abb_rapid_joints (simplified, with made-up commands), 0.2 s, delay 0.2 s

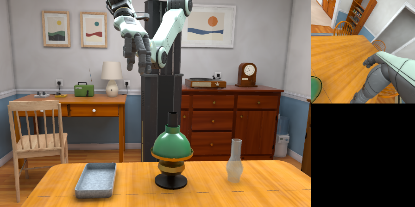R joints 50 42 90 28 -104 -36, 574 -425 1213, 0 0 -100, 100 0 0, 115, tips 19 -13 147, 30 125 149, 8 126 150, -14 48 81. Torso joints 798. Camera 1336 -702 1246, -90 41 -18, 41 91 2
MoveAbsJ [50.0,41.9,90.0,28.4,-104.2,-36.0], v10, fine, tool0;
g_MoveTo 115.2;
Set_thumb [19.4,-13.1,147.5];
Set_index [30.5,124.9,149.2];
Set_middle [8.3,125.7,149.9];
Set_ring [-13.6,48.4,81.1];
Set_torso [797.8];

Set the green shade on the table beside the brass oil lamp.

MoveAbsJ [48.8,37.1,96.8,26.1,-104.1,-31.6], v150, fine, tool0;
Set_thumb [19.3,-12.8,147.6];
Set_index [30.5,125.0,149.2];
Set_middle [8.4,125.7,149.9];
Set_ring [-13.6,48.2,80.6];
